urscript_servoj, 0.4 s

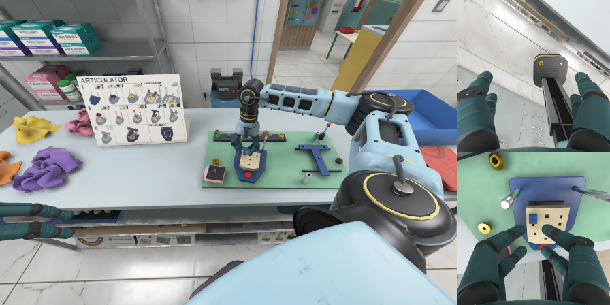R joints 77 72 -83 105 -88 88 -12, 431 -325 102, -10 8 -99, -71 -71 1, 22, tips 18 -19 131, 19 19 131, -19 19 131, -19 -19 131. L joints 125 65 -100 128 -65 98 -27, 350 216 275, 0 0 -100, 0 -100 0, 112, tips 19 66 131, 19 -66 131, -19 -66 131, -19 66 131. Torso joints 737. Base. Head -33 50. Camera 118 -43 574, 54 -35 -76, -55 -84 0
servoj([1.3459, 1.2481, -1.4436, 1.8344, -1.5390, 1.5398, -0.2065]) # right
rq_move(205) # right
set_thumb([0.018, -0.019, 0.131]) # right
set_index([0.019, 0.019, 0.131]) # right
set_middle([-0.019, 0.019, 0.131]) # right
set_ring([-0.019, -0.019, 0.131]) # right
servoj([2.1763, 1.1330, -1.7494, 2.2281, -1.1414, 1.7091, -0.4674]) # left
rq_move(0) # left
set_thumb([0.019, 0.066, 0.131]) # left
set_index([0.019, -0.066, 0.131]) # left
set_middle([-0.019, -0.066, 0.131]) # left
set_ring([-0.019, 0.066, 0.131]) # left
set_torso([0.737])
set_base([0.000, 0.000, 0.0000])
set_head([-0.5803, 0.8677])

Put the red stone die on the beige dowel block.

servoj([1.4339, 1.2514, -1.3698, 1.7073, -1.4844, 1.7034, -0.3764]) # right
rq_move(204) # right
set_middle([-0.019, 0.018, 0.131]) # right
set_ring([-0.019, -0.018, 0.131]) # right
servoj([2.1760, 1.1314, -1.7495, 2.2269, -1.1414, 1.7089, -0.4673]) # left
set_base([0.000, 0.000, 0.0002])
